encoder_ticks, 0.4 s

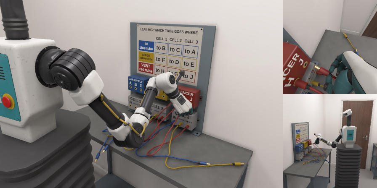R joints 24 17 96 -8 -99 113, 530 -411 169, 58 15 -80, -24 -91 -34, 2, tips 18 34 107, 18 57 108, 6 45 63, -10 43 56, -22 42 51. Torso joints 442. Base. Camera -452 -601 636, 86 37 -36, 40 -91 1
2316,2246,3143,1953,925,3335,2,18,34,107,18,57,108,6,45,63,-10,43,56,-22,42,51,442,0,0,2048

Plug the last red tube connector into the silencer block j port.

2363,2240,3079,1957,931,3302,0,19,38,105,19,53,106,6,45,63,-10,44,56,-21,41,51,442,0,0,2048
